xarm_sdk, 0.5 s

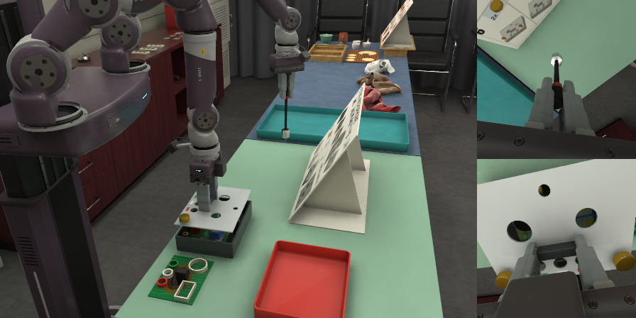R 330 -50 894, -1 -1 -100, -10 -99 1, 47. L 496 359 1038, 0 0 -100, -89 -45 0, 13. Base. Camera 558 -917 1451, -15 88 -45, 99 15 -3
right.set_servo_cartesian([330.1, -49.8, 894.4, 179.6, 0.4, -5.8])
right.set_gripper_position(424)
left.set_servo_cartesian([495.7, 358.8, 1037.8, -180.0, -0.1, -63.2])
left.set_gripper_position(122)
base.move(0.0, 0.0, 0.0)

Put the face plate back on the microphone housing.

right.set_servo_cartesian([329.8, -48.1, 886.2, 179.4, -0.1, -6.4])
right.set_gripper_position(334)
left.set_servo_cartesian([496.0, 358.2, 1037.7, -180.0, -0.1, -63.3])
left.set_gripper_position(0)
base.move(0.1, -0.1, 0.0)
